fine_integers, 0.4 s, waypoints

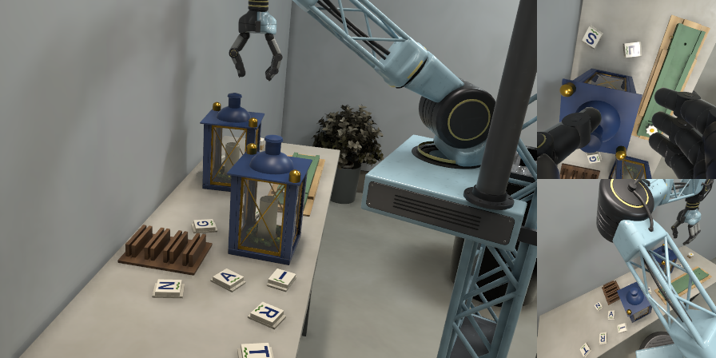R 691 -185 339, -2 0 -100, -85 -53 2, 60, tips 0 -42 176, 30 41 178, 0 41 178, -30 40 178. Camera -131 1209 651, 44 -81 -38, -87 -50 7
69131,-18474,33857,27394,-15134,-202,5977,0,-4222,17585,3034,4058,17802,0,4085,17813,-3034,4034,17799

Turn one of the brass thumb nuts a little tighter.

72019,-23111,33647,26883,-16092,7,6900,0,-4655,17583,3034,4515,17800,0,4442,17811,-3034,4398,17798
